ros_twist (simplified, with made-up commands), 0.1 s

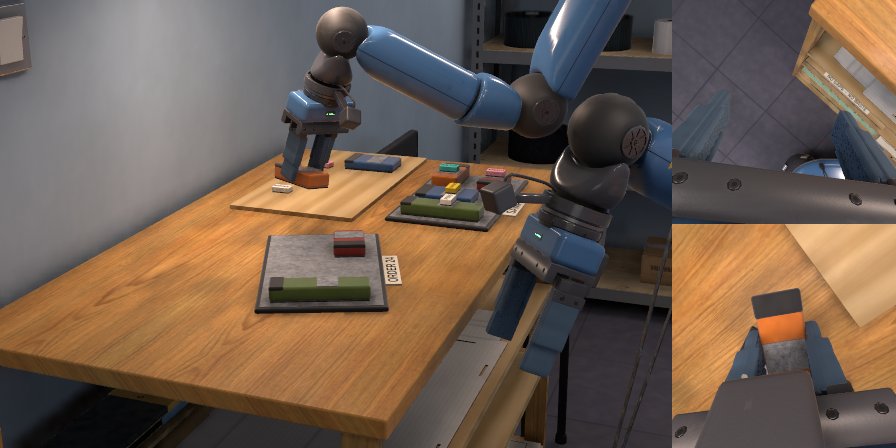R 583 -344 99, 22 -25 -95, -93 -34 -13, 39. L 557 287 78, 39 1 -92, -17 -98 -8, 94. Base. Camera 1029 1104 512, -31 -90 -31, -94 33 -2

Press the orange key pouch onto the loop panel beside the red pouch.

right_twist: {linear: {x: 0.054, y: 0.106, z: -0.007}, angular: {x: 0.02, y: 0.02, z: -0.70}}
right_gripper: {position: 0.030}
left_twist: {linear: {x: 0.000, y: 0.000, z: 0.000}, angular: {x: 0.00, y: 0.00, z: 0.00}}
left_gripper: {position: 0.094}
cmd_vel: {linear: {x: 0.000, y: 0.000}, angular: {z: 0.00}}
